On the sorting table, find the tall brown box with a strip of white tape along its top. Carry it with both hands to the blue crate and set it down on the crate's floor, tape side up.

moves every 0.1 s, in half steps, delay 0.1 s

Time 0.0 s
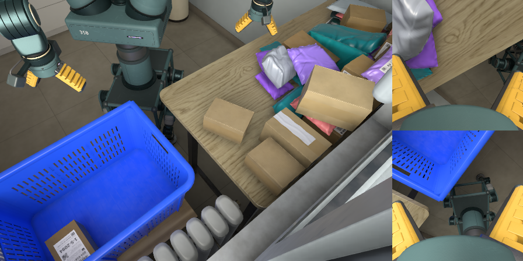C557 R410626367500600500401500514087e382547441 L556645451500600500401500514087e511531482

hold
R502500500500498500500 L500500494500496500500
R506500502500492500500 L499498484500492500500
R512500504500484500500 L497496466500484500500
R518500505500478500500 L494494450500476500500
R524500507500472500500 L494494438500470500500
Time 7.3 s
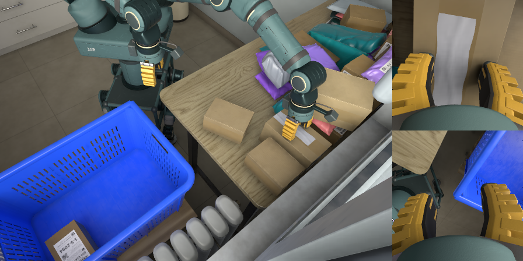C557 R469638392500600500479500402052e405572444 L581667359515597481422500438051e524598433

L485514535502506502500
L480514553502510502500
L478514563502514502500
L476512563504516502500
L474512559506514504500
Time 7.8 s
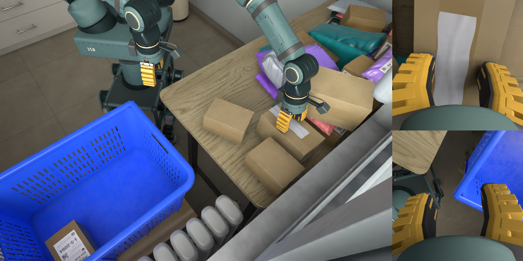C557 R469638392500600500479500402052e405572444 L578667368514597480418500443050e524587440

L474512555506514504500
L472514549508510504500
L468514549510508506500
L464514549510506506500
L466514549508504506500
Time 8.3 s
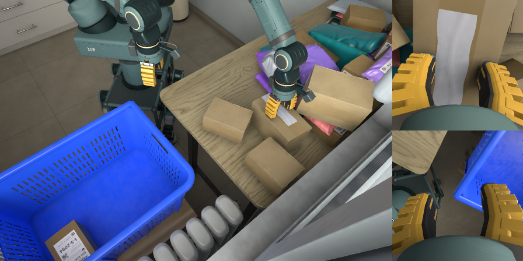C557 R469638392500600500479500402052e405572444 L571667381510598483413500451050e523577448

L468514549508502506500
L470514549508502506500
L470516551510502506500
L470514551510500506500
L479514537
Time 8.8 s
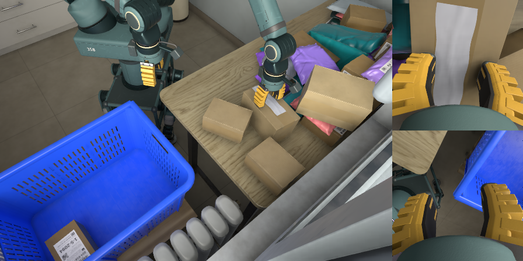C557 R469638392500600500479500402052e405572444 L563667392506599488411500454049e520570454

L502500498500500500500
hold
hold
hold
hold
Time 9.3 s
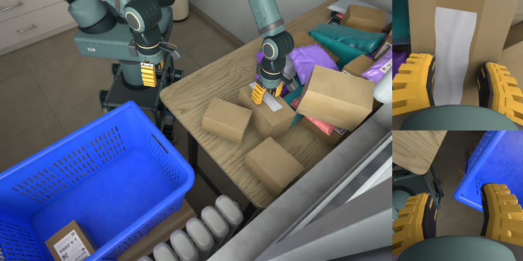C557 R469639392500600500479500402052e405572444 L562667394505599490411500454050e519569455

L500504500
L500506500
L498510504
L494512510
L487514523
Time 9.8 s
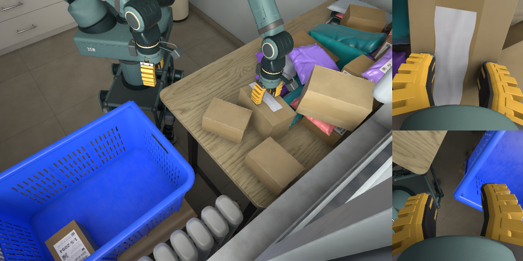C557 R469638392500600500479500402052e405572444 L562667394506599490411500454050e519569455

L481514535
L474514543
L472514547
L470514547504498502500
L468514549504496504500
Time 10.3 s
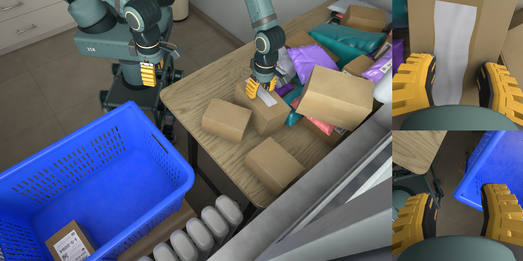C557 R469639392500600500479500402052e405572444 L557667401506599489411500454049e517564459

L468514549506494504500
L468514549508492504500
L466514545506490504500
L462514544506490504500
L456512548504488504500
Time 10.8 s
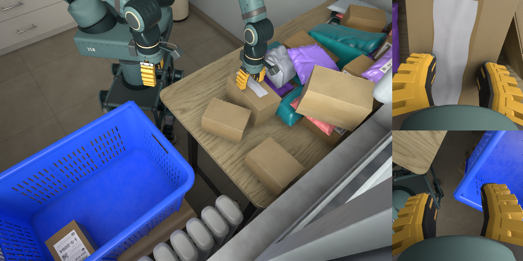C557 R469639392500600500479500402052e405572444 L550667412505600493414500449049e513559465

L448512550504488504500
L442512550502488502500
L440512548502490502500
L450512540502492502500
L465512527502494502500
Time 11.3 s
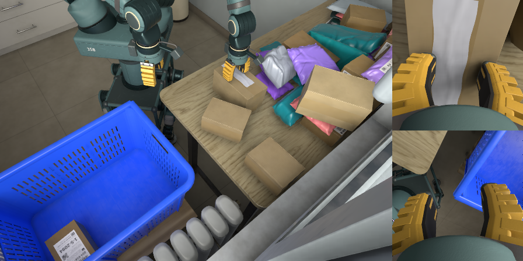C557 R469639392500600500479500402052e405572444 L537667423504600495420500441049e508553472

L481512515
L488512508500498502500
hold
hold
R510504504500494500500 L496504504502500502504
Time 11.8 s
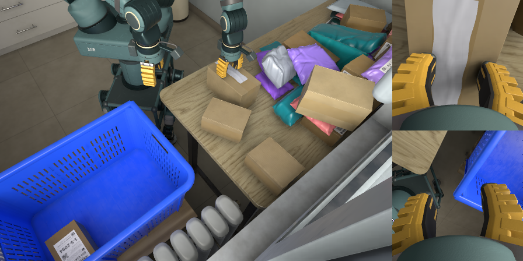C557 R469639392500600500479500402052e405572444 L533667427504600495421500439049e507552475

R524510509498488498500 L496494504502502502500
R545518516496478496500 L504484504500512500500
R559522522496470496500 L510476506498524498500
R569526525494464496500 L518478509498540494500
R575528527494462494500 L527486513498554494500
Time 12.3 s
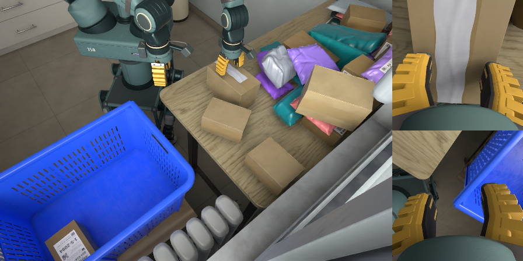C557 R477642395502600498493498400052e409574444 L534665428504600495416500445056e506551477

R575528527494462494500 L531494515498562494500
R573528525494462494500 L531494515498564492493
R573530527494462494500 L529494515498564492500
R573528527494462492500 L529496515500564492500
R573528527494464494500 L531496515500566492500
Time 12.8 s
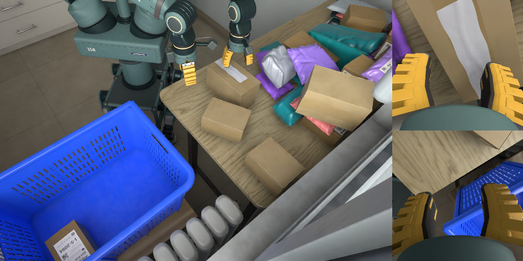C557 R496649402508600494528493404052e420582444 L541662431506599490400505496055e505550481

R569528523494466494500 L531496515498566492500
R561524522496472496500 L529496515498566494500
R555522520496476496500 L529496515498564494500
R551520520496480496500 L529496513498564492500
R547518518496482496500 L527496513498558492500
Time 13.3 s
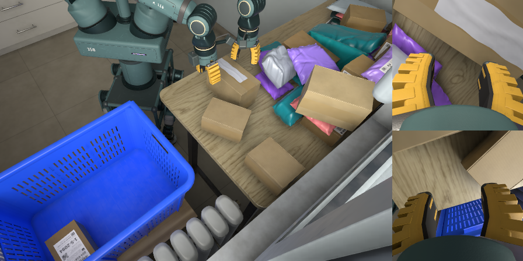C557 R513656408514599493553487416052e431591446 L548661435505599486415512551051e506550483

R535512513498486496500 L520498509500546494500
R522508507500492498500 L514498505500530496500
R510504502 L506500502500516498500
R504502502500498500500
L500500502
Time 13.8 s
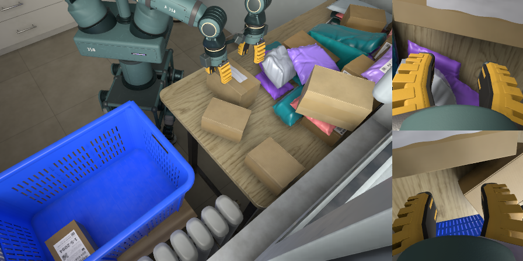C557 R521659411516598494561485422052e437597448 L553660437504598483438516577051e507550483

R500500500
R500502500 L500502500
R500514502 L498514498
R502530502 L496526496500500502500
R502546504 L494540496
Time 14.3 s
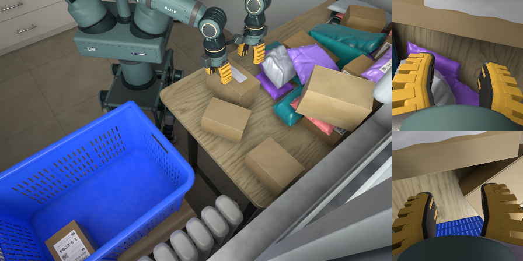C557 R521660412516598493562485423052e437597448 L553662437504598483438516577051e507551482

R504554506 L494550494
R504556506498500500500 L492552494
R506548504 L494546494
R506538506 L494532494
R508526508 L492522494
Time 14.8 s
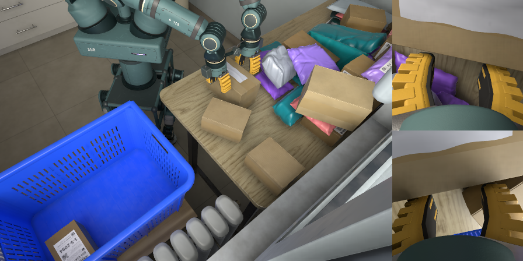C557 R523673413516598493562484423052e439602447 L551674436503599483438515577051e513555476

R512512510 L488510490
R512504512 L486504491
R514502511 L488500490
R515502513502500498497 L486500489
R515498513 L486496489498502502500
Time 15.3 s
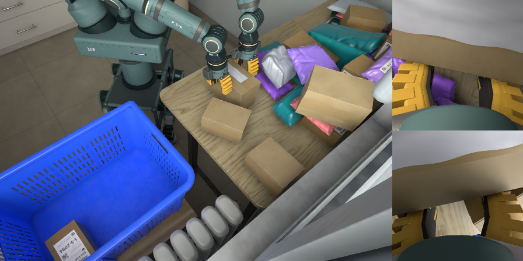C557 R524676414516598492562484423052e441605448 L550676435504599483438515577051e514556474

R515492513 L486490489
R515474515 L488474490
R515452515 L486454491
R513428516 L486434491
R513418516 L486422491
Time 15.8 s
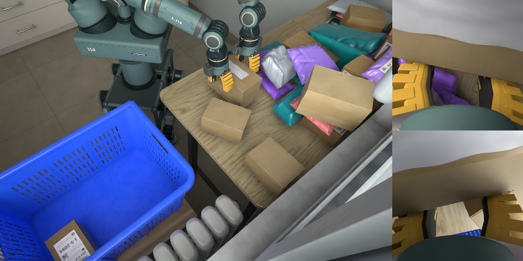C557 R524670413515598492562484423052e441603449 L550669435504598483438516577051e511554477

R515412515 L488418490
R515418515 L486422491
R513434516 L486440491
R513458516 L486462491
R515476515 L488480490
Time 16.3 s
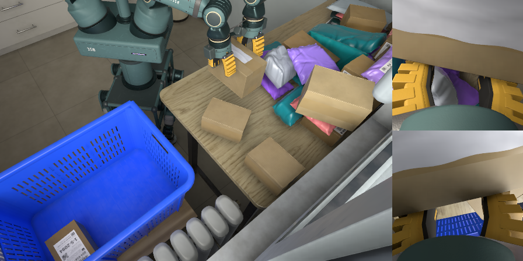C557 R524652414516598492562484423052e439596451 L550651435504598483438516577051e503548487

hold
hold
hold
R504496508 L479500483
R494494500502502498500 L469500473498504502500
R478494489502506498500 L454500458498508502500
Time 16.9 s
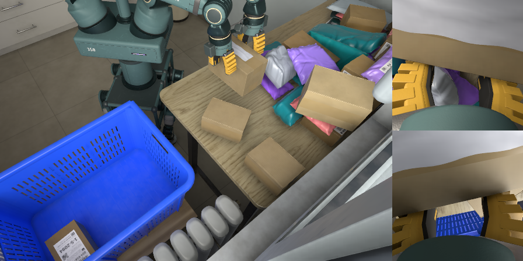C557 R524650413516598492562484423052e439595451 L549650434504598483438516577051e501547488

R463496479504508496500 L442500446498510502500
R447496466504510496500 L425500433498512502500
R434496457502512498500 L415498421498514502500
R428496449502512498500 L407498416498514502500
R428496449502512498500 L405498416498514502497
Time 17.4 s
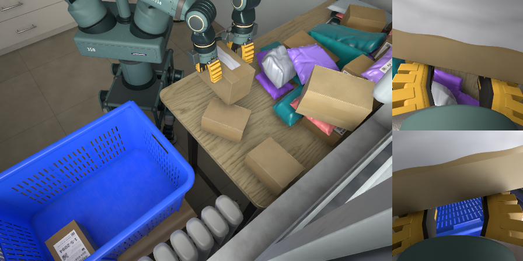C557 R510650403515598490556484419051e428588445 L537650422502599483444515581051e502547486

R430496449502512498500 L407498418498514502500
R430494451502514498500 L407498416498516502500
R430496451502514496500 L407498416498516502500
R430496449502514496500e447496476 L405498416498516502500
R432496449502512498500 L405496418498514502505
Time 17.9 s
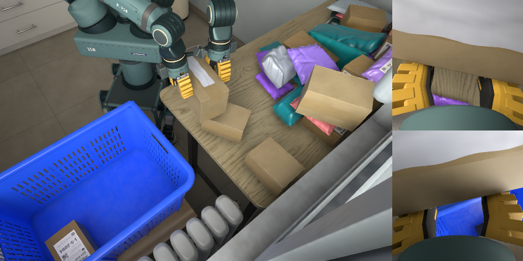C557 R488650386514598489546484413051e413584438 L517650402500599483454515587051e503550476

R430496447502512498500 L403496418498514502500
R430496447502512496500 L403496418498514502500
R428496449502512496500 L401496420498514502508
R428496451500512498500 L399498424498514502500
R426498455500512498500 L395498428496514502490
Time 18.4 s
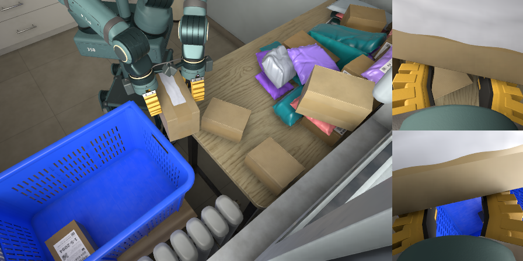C557 R466650370513598488536484408051e399584433 L497650383499599484464514592050e501554461

R424498457500512496500 L393498432496512502500e480524439
R422498459502510496500 L391496434498512502500
R424498459502510498500 L391498436498512502500
R424498459502510498500 L392498438496512504509
R422498459500510498500 L389496434496512504500
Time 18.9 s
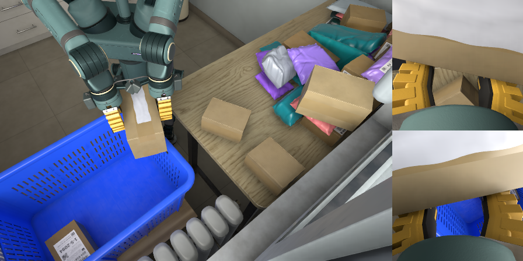C557 R442651357511598486526484405051e387585430 L474651367498599484474514595045e496561445

R420500459500510496500 L387496436498512504500
R424502459502508496500 L392498438498510502500
R426504459502508498500 L392502440496510504500
R439518464500508498500 L404516448496510504500
R455536474500506498500 L420532459498508502500
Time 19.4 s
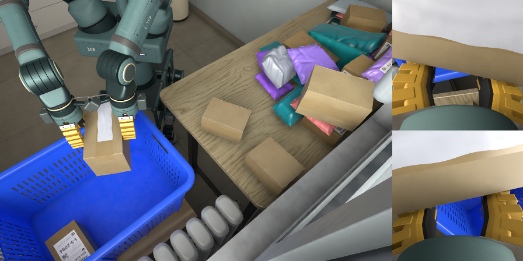C557 R418651345510598486517484403051e377589427 L451652351495599484482515597049e484570430

R473558483500504498500 L437554470498506502500
R488578488 L451572480
R504594496 L468590489
R514606501 L478602497
R518614505 L482612501
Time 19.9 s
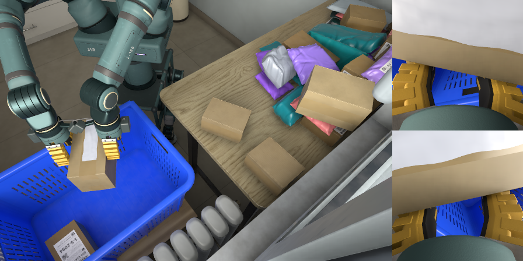C557 R407668339509598485513484402051e373598423 L440668344495599484486515598049e476582419

R520614505 L482610499
R518614505 L482610499
R518612503 L482608499
R520610503 L482606499
R518610505 L482606501
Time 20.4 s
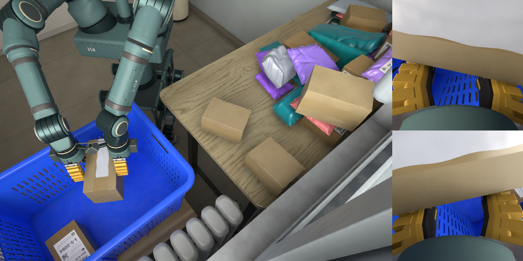C557 R407697339509598485513484402051e374614418 L440698344495599484486515598049e473597411

R518604505 L482600499
R518592503 L482588497498502504500
R518576505 L482572499
R518562505 L482558499
R518546505500500496500 L482542499
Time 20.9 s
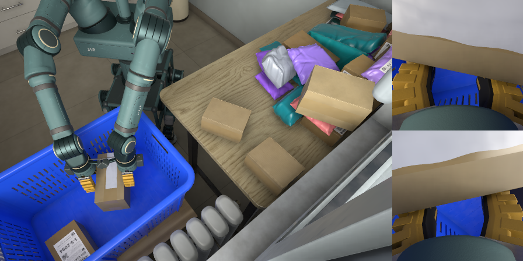C557 R407722339509598485513484402051e378633417 L440723344495599485486515598049e470615406

R518534503 L482528499
R518524503 L482518497
R518514503 L480510497
R518508503 L482506497
R518504503 L482500497
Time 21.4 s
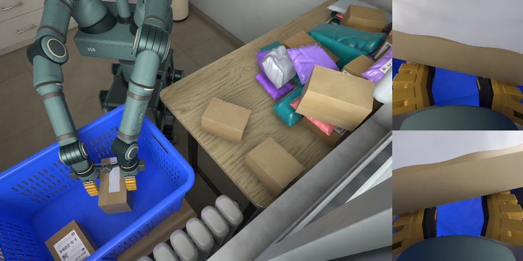C557 R407731339510598485513484402051e380642417 L440731344495599484487515598049e468622404

hold
L480496499
hold
hold
R514500503502500498506 L486494499498500502507
R508498502 L492494500
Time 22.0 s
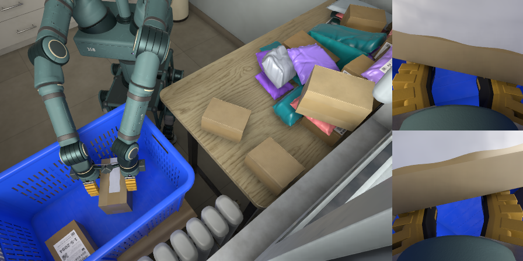C557 R407731339510598485513484402051e380642417 L440732344494599484487515598049e468623404

R498494500 L500490500
R488484500 L510482502
R484466499 L516464501
R482446497500500500529 L518448501500500500529
R490424498 L510422500
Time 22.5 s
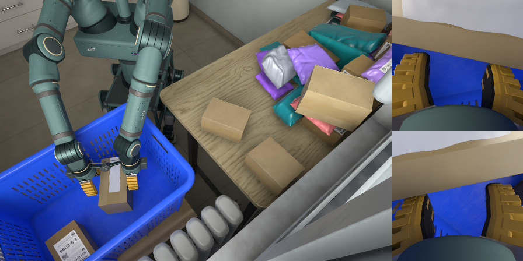C557 R405727339510598485513484402064e378639417 L442727344494598483486516598064e470619405

R494406500 L506404500
R498394500 L502394500
R500390500 L502392500
R500386500 L500386500
R500388502e483430515 L500388500
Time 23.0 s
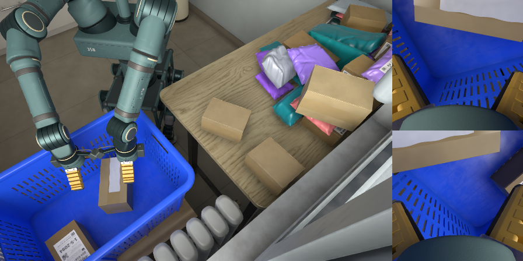C557 R404701339510598485513484402087e373618417 L444701345494598483487516598087e475600410

R500392500 L500394500
R500400498 L500400498
R502422500 L500422500
R500448500 L500448500
R498478498 L498478498
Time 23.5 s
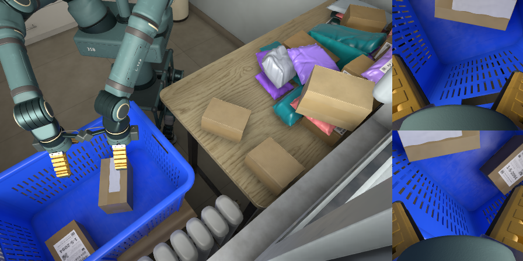C557 R404676339510598485513484402087e370603421 L444676345494598483486516598087e478585417

L500494498
R500500500
hold
L500500500
hold
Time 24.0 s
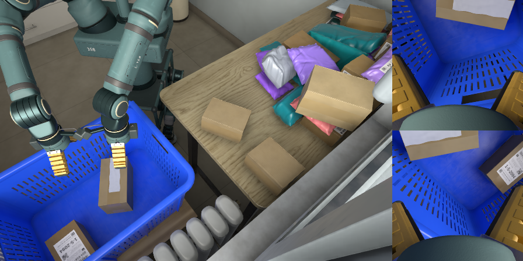C557 R404675339510598485513484402087e370601422 L444675345494598483486516598087e478583418

hold
hold
hold
hold
hold
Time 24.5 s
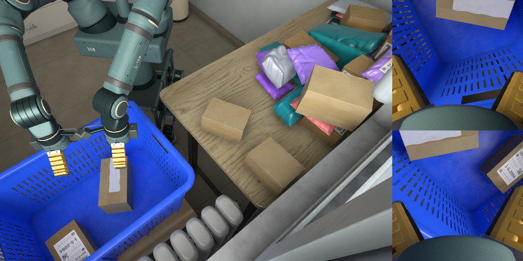C557 R404675339510598485513484402087e370602422 L444675345494598483486516598087e478583418

done
